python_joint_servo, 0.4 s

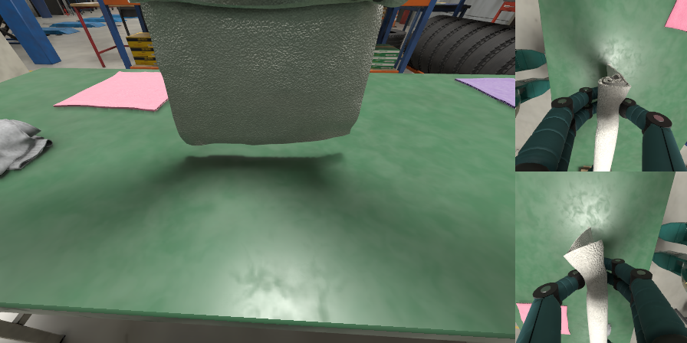R joints 128 54 -109 103 -59 68 61, 439 -100 1045, 0 3 -100, -100 -2 0, 10, tips 0 -21 145, 12 5 147, -12 7 146. L joints 116 55 -91 102 -68 79 67, 439 98 1045, 0 -3 -100, 100 0 0, 8, tips 0 23 145, 12 -2 145, -12 -2 146. Torso joints 478. Base. Head 0 43. Camera 191 0 1037, 73 0 -68, 0 -100 0
right.servo_j([2.242, 0.936, -1.907, 1.792, -1.022, 1.181, 1.059])
right.gripper.move(0.010)
right.move_thumb(0.000, -0.021, 0.145)
right.move_index(0.012, 0.005, 0.147)
right.move_middle(-0.012, 0.007, 0.146)
left.servo_j([2.018, 0.960, -1.595, 1.788, -1.188, 1.373, 1.176])
left.gripper.move(0.008)
left.move_thumb(0.000, 0.023, 0.145)
left.move_index(0.012, -0.002, 0.145)
left.move_middle(-0.012, -0.002, 0.146)
torso.move(0.478)
base.move(0.000, 0.000, 0.000)
head.move(0.000, 0.749)

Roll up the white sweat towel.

right.servo_j([2.241, 0.936, -1.909, 1.791, -1.023, 1.182, 1.060])
right.gripper.move(0.000)
right.move_thumb(0.000, 0.003, 0.135)
right.move_index(0.012, -0.013, 0.137)
right.move_middle(-0.012, -0.010, 0.138)
left.servo_j([2.016, 0.961, -1.596, 1.786, -1.189, 1.374, 1.173])
left.gripper.move(0.000)
left.move_thumb(0.000, -0.001, 0.135)
left.move_index(0.012, 0.014, 0.137)
left.move_middle(-0.012, 0.016, 0.137)
